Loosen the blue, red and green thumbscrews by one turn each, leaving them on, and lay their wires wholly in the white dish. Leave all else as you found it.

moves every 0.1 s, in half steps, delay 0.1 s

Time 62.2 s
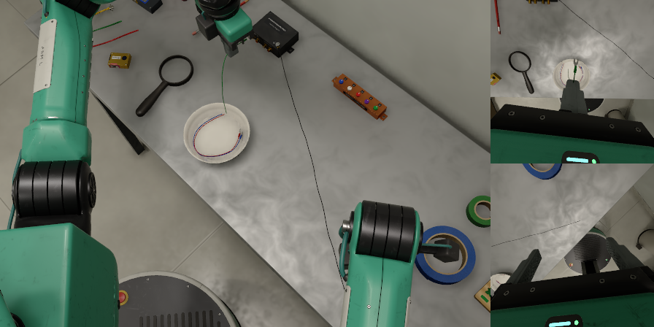C566 R524711293500600499509500400110e502670203 L471704394500600500559500419000e393690424

hold
hold
hold
hold
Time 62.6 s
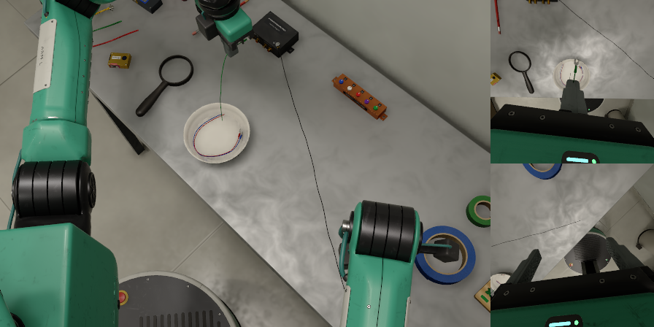C566 R524711293500600499509500400110e502670203 L471704394500600500559500419000e393690424

hold
hold
hold
L496510498
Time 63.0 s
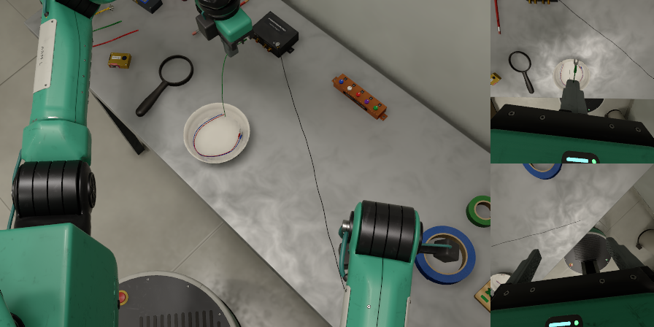C566 R524711293500600499509500400110e502670203 L471704394500600500559500419000e393690424

L496528498
L490550498
L484562498
L476556497e482558501
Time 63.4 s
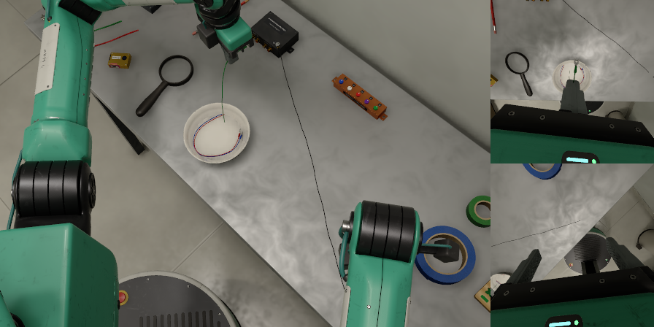C566 R524711293500600499509500400110e502670203 L469713394500600500559500419000e391699424

L470540497e474542499
L464532497e468528497
L464532495e462528497
L458546487500498500500
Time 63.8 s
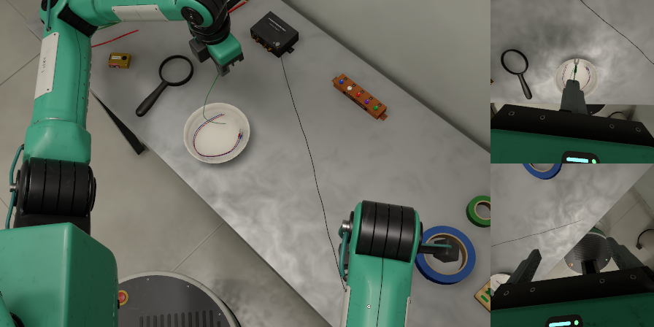C566 R524711292500600499509500400110e502670203 L463722394500600500558500419000e384707424

L455562477500496500500
L461574465500492500500e454524489
L475574453500488500500e466502493
L492574446500480500500
